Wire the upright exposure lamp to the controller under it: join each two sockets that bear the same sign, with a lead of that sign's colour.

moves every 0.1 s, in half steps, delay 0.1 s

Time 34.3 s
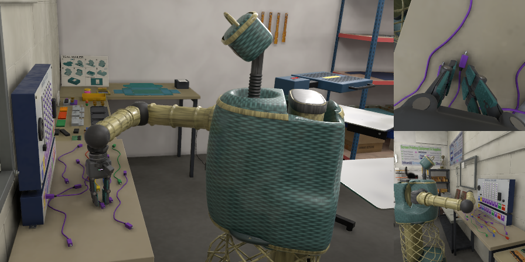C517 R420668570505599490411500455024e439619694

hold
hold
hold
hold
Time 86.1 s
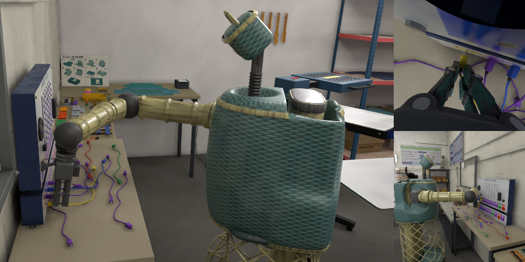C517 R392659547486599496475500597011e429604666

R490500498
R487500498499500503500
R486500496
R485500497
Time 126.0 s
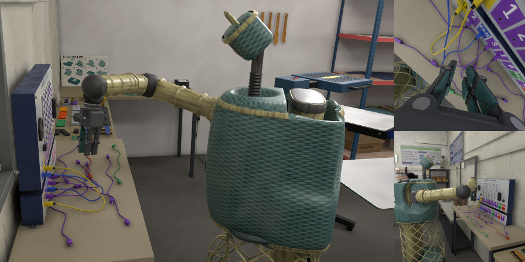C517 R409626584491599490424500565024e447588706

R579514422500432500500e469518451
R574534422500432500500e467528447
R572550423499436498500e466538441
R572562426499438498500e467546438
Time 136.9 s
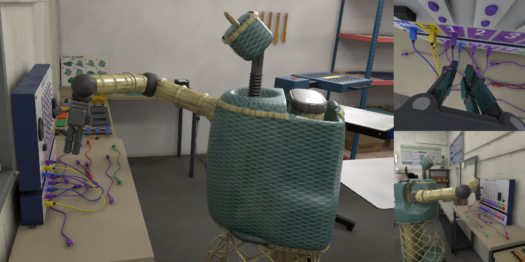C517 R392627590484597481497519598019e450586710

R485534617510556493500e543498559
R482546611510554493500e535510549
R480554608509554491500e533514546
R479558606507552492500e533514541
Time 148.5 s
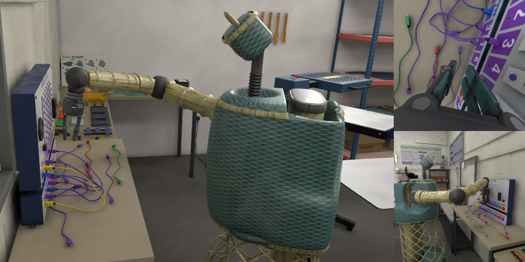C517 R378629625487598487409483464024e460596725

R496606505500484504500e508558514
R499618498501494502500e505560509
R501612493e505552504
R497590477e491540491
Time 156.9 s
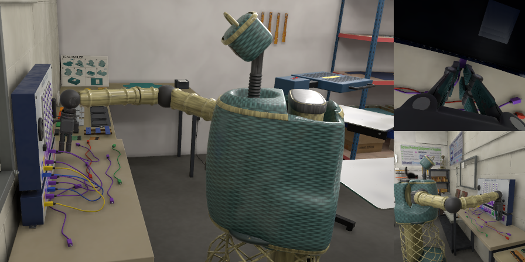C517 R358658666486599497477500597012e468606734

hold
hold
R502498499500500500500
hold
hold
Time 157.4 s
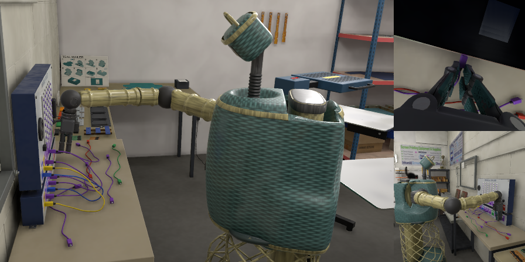C517 R358658666486599497477500597012e468607734

hold
R502498499500500500512
hold
hold
R501500497
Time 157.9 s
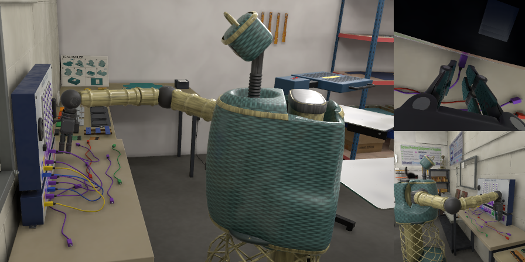C517 R359658667485599497477500597024e468607734

hold
hold
hold
R512492501
R524480503500498500500
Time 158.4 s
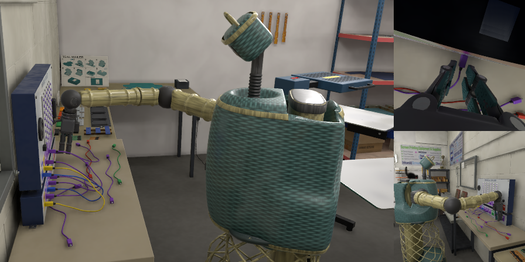C517 R359657666486599497477500597024e469607734

R546462505500492500500
R560450502499484498500e537482530
R560448486499464498500e532490526
R556454468501446497500e516490512
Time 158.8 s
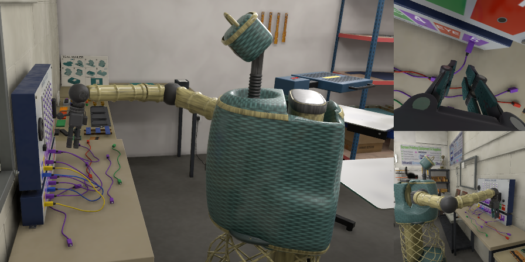C517 R371648666486599494463500593024e475604740

R549458456501436497500e507486505
R544462451501432497500e499488498
R542460451501432497500e495488496
R541462449501432497500e492492493
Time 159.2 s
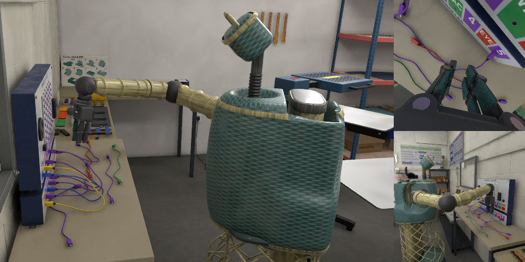C517 R380640657491599490424500565024e476601740

R537460446499432498500e487488489
R537462442500432500500e483484484
R536460440502432499500e474488477
R536462440502432499500e473486476
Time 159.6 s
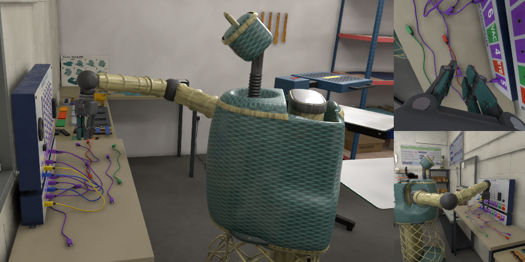C517 R388632646496599488404499526024e474598738

R535474438502432499500e473492476
R535490438502434499500e473498476
R528534451499448498500e480520484
R520578465499464498500e485540490
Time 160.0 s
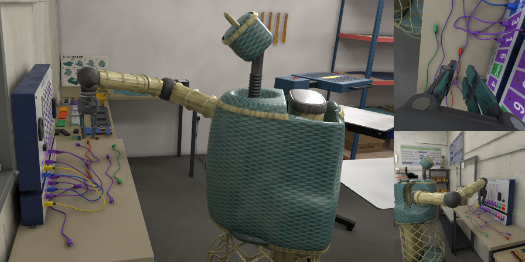C517 R396630633503599489403500474024e467598732

R509606484500482500500e495552498
R502612495500494500500e503552505
R502598499
R500576500
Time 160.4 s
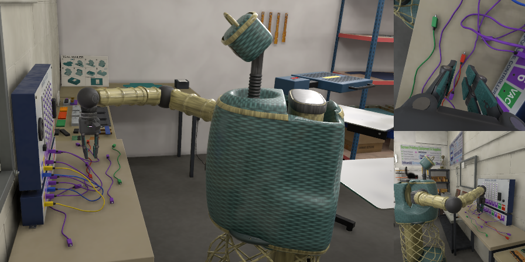C517 R397653630504599489406501466024e466608732

R500550500e504528503
R502530499e504526503
R502516499
R500508500
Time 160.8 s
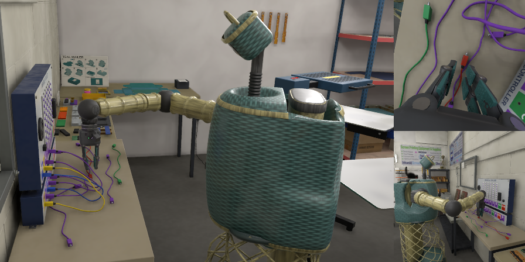C517 R397661631504599489406500466024e467613733

hold
hold
hold
R497506499
R493514499
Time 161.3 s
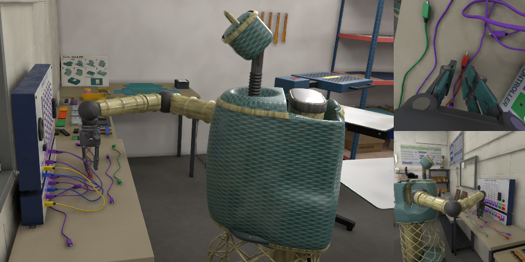C517 R397662631504599489406500466024e467613733

R492522498
R495526498501502502500
R497520499
R500512500
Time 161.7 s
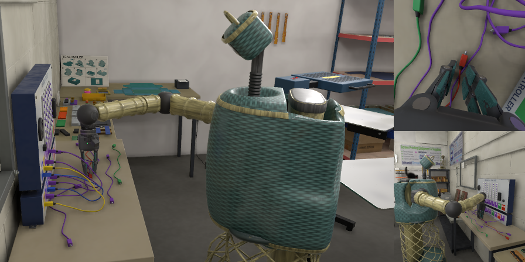C517 R395666630504599489406500467024e467614732

hold
R500502500
hold
hold
R499498498500500500476
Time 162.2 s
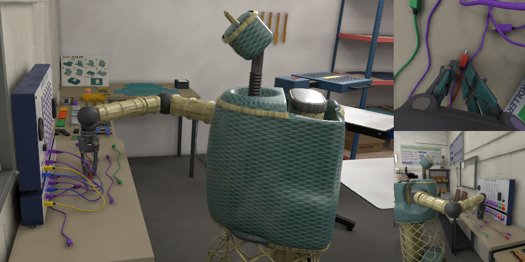C517 R395667631503599489406500467024e467614732

hold
hold
R502500499
Re499506498
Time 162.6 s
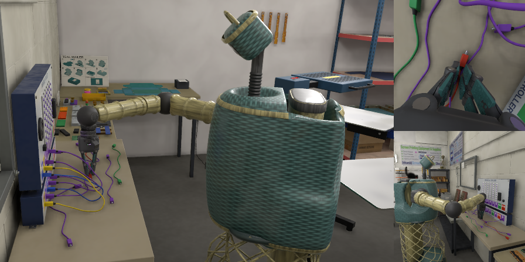C517 R395667630503599489406500467012e467614732

hold
hold
hold
hold
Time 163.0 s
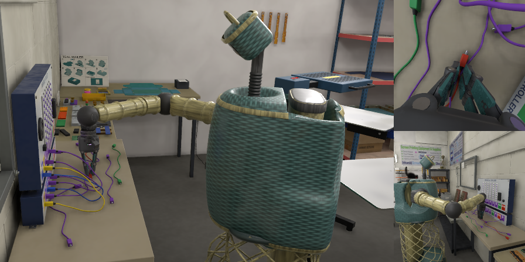C517 R395667630503599489406500467012e467615732

R498490501500504500500
R496480500500512500500
R484478500500532500500e495494496
R475486500500552500500e495500496
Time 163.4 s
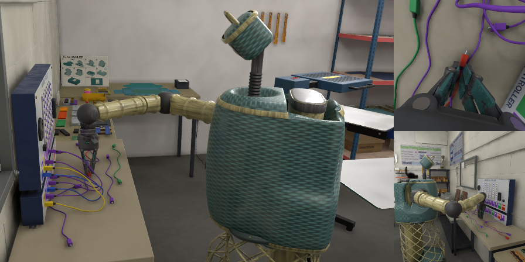C517 R394664630502599489402500478012e466614732

R470494500500564500500e495498496
R470496500500566500500e495494496
R470498500500564500500e491494491
R473506501500558500500e491500491
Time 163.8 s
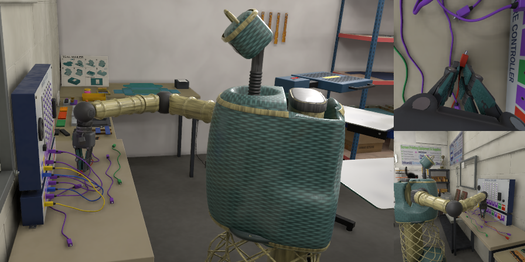C517 R387663631497599489403500525012e465613730

R482514500500538500500e494510494
R493516499500518500500
R500514500501506502500
hold
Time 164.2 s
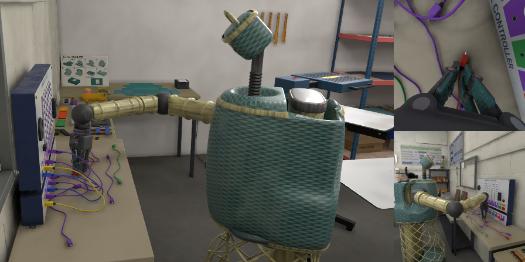C517 R385666631495599490410500543012e464614730

R500500500500500500500
hold
R499498498500500500512
hold
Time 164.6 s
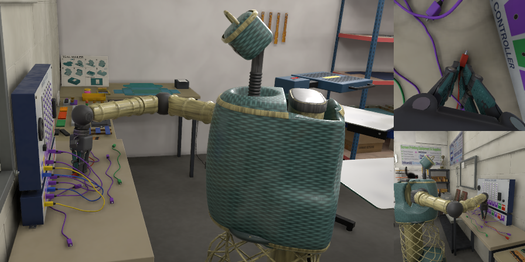C517 R385666631495599490410500543012e464614730

hold
hold
hold
hold
R502486499
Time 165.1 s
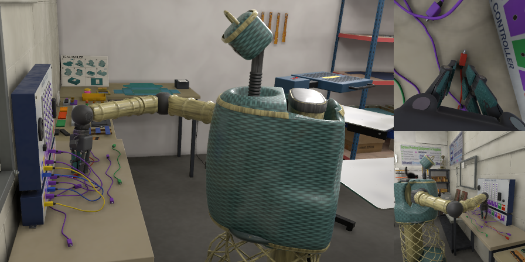C517 R385666631495599490410500543024e464614730

R502468499
R500438500e496474497
R499412498e495462498
R499390498
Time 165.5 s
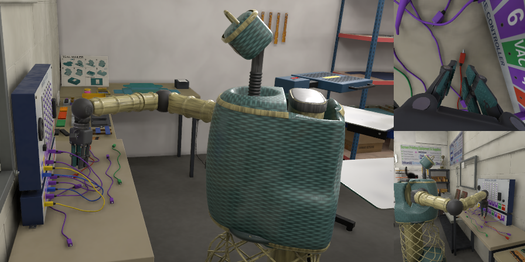C517 R385654631495599490410500543024e464609730

R500380500500502500500e494446492
R505386504500516500500e497454495
R510412510501532497500
R514456518501550497500
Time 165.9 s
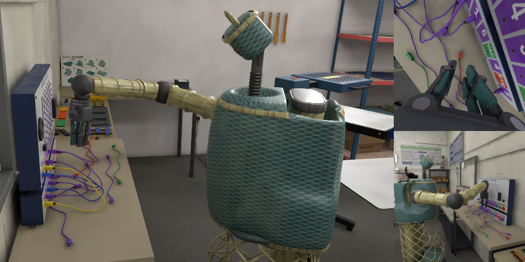C517 R386631632494599491415500553024e464598729

R515494519502564499500e518490517
R516518521502570499500e515506515
R513526520501572497500e515504515
R512526518501572497500e514500513
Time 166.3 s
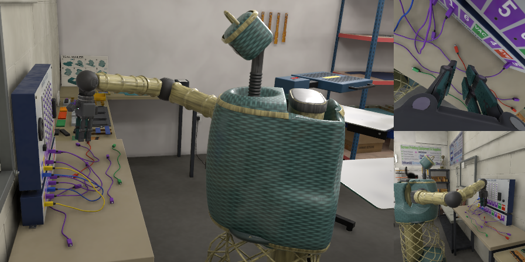C517 R389633636491600495451500587024e467596732

R509526518501570497500e509504509
R508526516501570497500e509502509
R507528517501570497500e506506506
R505526518502570499500e506506506
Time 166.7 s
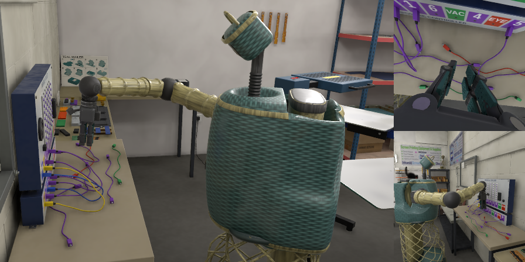C517 R391638640491600499495500600024e469597734

R502526517500572500500e505504504
R500526518499572498500e505504504
R497526520499570498500e501512502
R495528521499570498500e501514502
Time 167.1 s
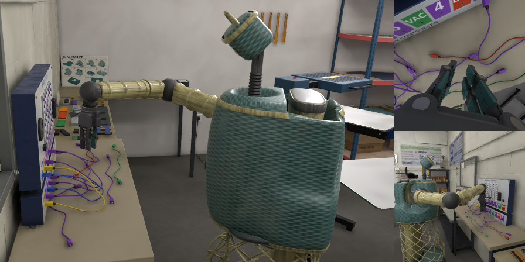C517 R391644644494600504552500585024e470599735

R494528519499570498500e501512502
R493528522499570498500e505506504
R493532522500568500500e505508504
R494546519500556500500e506518506
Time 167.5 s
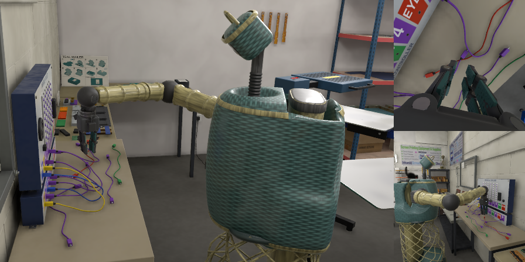C517 R389651649497600506588500548024e471601736

R494556514500542500500e502530504
R497548506500522500500
R500532500
R502516499
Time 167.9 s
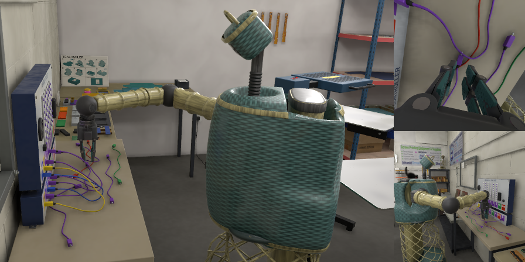C517 R388661651498600506595500530024e471606736

R502508499500500500500
hold
hold
hold
R497504495e495508496
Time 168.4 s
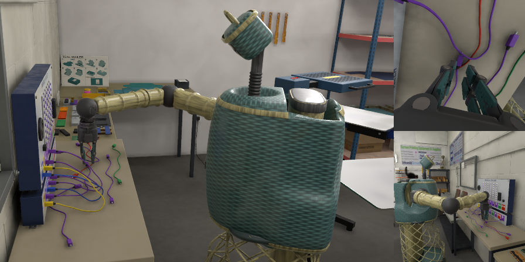C517 R389662651498600506595500530024e471606736

R495512491e492512493
R497518490e495510496
R498518492e494508497
R500520496
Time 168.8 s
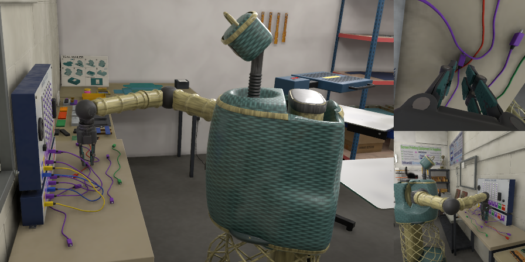C517 R388664650499600506595500530024e470608735

R499512498
hold
hold
hold
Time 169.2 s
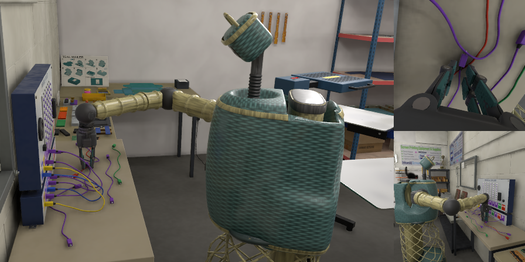C517 R388667649499600506595500530024e470609735

hold
R500500500500500500476
hold
hold
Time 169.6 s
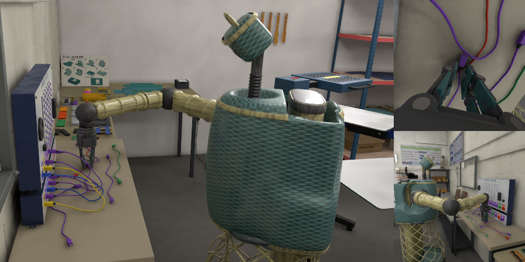C517 R388667650498600506595500530012e470609735

R499500498
hold
hold
hold
R510494497
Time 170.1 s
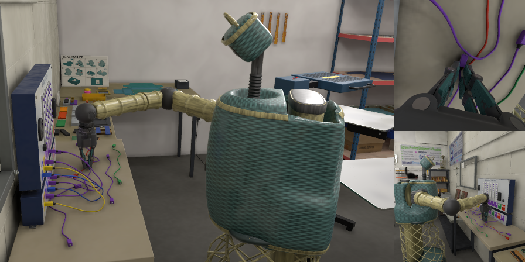C517 R388667649499600506595500530011e470609735

R525488491
R549484481e513496511
R571486471e517502516
R589492464e519500515
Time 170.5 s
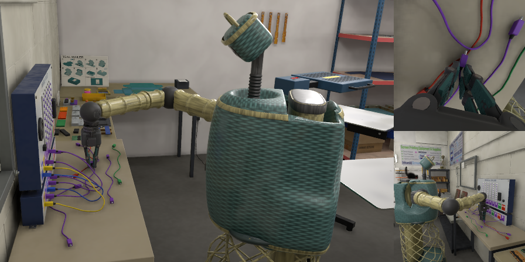C517 R395664647498600506595500530011e471608737

R599494461e521498518
R604490461e516496514
R601480460499498498500e515488510
R583458456500490500500e499480498
